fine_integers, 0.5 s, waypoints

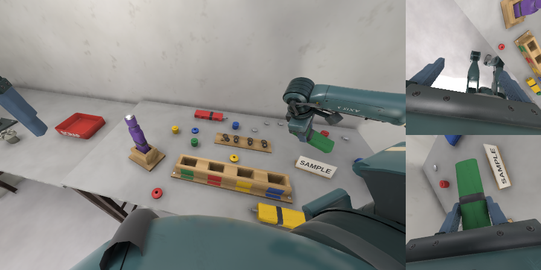R 328 -517 132, -11 -56 -82, -50 75 -44, 49. L 358 212 349, 0 0 -100, 0 -100 0, 110. Base. Head -21 45. Camera 105 -29 503, 66 -25 -71, -36 -93 0
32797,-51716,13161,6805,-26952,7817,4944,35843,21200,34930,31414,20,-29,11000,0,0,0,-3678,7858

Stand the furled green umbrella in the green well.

35497,-37276,16270,1175,-31679,8864,3968,35848,21215,34925,31407,19,-21,11000,8,10,2,-3673,7856
